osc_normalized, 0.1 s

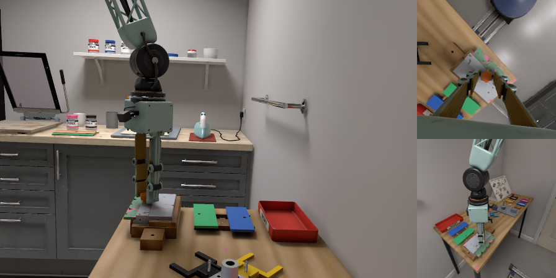R 704 300 89, 0 0 -100, -62 78 0, 48. Base. Camera 834 -568 368, 3 99 -15, 100 -3 4

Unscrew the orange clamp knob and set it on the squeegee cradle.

[0.000, 0.000, 0.000, 0.000, -0.007, -0.006, 0.46, 0.000, 0.000, 0.000]
